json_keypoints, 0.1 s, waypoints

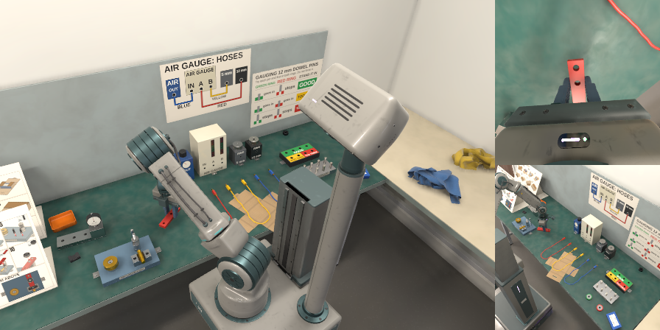R 45 -488 867, -1 0 -100, -50 86 1, 27. Base. Camera 417 445 1908, -48 -61 -63, -80 60 3
{"arm": {"points": [45.7, -487.7, 987.5, 56.5, -508.0, 867.4, 32.7, -467.1, 867.6]}, "base": [0.0, 0.0, 0.000]}

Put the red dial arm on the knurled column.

{"arm": {"points": [44.3, -487.4, 1010.2, 54.2, -503.5, 890.2, 35.1, -470.5, 890.2]}, "base": [0.9, 0.0, 0.000]}
